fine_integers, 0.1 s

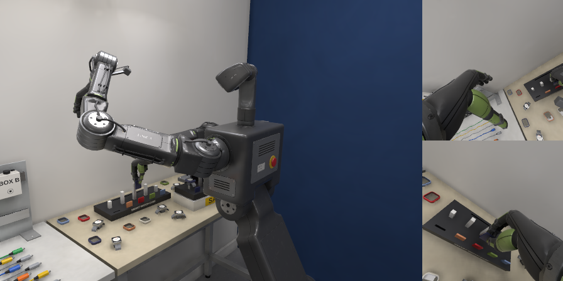R 533 65 137, 7 -1 -100, 100 -6 7, 1, tips 15 39 124, 23 55 125, 7 55 125, -10 43 56, -22 42 51. L 498 291 462, 0 0 -100, -100 0 0, 96, tips 15 12 123, 21 -106 124, 4 -106 125, -13 -107 122, -28 -104 102. Base. Camera -532 947 657, 58 -78 -23, -80 -60 3
53263,6494,13718,22455,21183,699,75,1482,3917,12441,2330,5501,12539,663,5484,12515,-1006,4320,5565,-2205,4153,5069,49822,29103,46161,22189,-22173,-3,9600,1507,1200,12308,2109,-10564,12424,398,-10618,12530,-1253,-10691,12153,-2813,-10437,10222,0,0,0

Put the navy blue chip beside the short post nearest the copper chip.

53307,12043,13119,22454,21179,681,0,1587,4923,12124,2264,5014,12360,617,4991,12299,-1036,4259,5590,-2156,4159,5101,49824,29082,46165,22186,-22173,3,9600,1507,1200,12308,2109,-10564,12424,398,-10617,12531,-1253,-10691,12153,-2813,-10437,10222,4,-15,-2
